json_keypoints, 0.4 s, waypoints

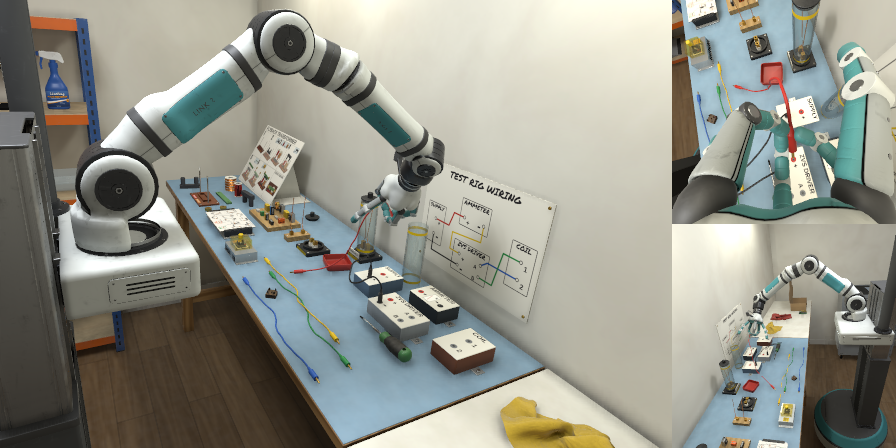R 707 126 255, 11 65 -75, 34 -73 -59, 5, tips 0 -3 131, 89 -29 145, 12 15 131, -7 5 131, -89 -29 145. Base. Camera 2 -814 665, 47 80 -36, 87 -48 7
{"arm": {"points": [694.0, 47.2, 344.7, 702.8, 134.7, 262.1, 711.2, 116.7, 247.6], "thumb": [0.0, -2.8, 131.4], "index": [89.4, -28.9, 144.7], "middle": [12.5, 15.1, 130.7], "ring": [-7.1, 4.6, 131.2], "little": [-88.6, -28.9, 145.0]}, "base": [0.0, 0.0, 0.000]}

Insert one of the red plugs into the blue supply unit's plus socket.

{"arm": {"points": [727.2, 98.9, 266.2, 741.0, 196.1, 196.5, 748.0, 183.3, 182.8], "thumb": [0.0, 8.3, 120.4], "index": [89.5, -29.1, 144.7], "middle": [4.8, 7.7, 124.0], "ring": [3.0, -4.3, 121.2], "little": [-89.0, -29.0, 145.0]}, "base": [-0.2, -0.1, 0.000]}
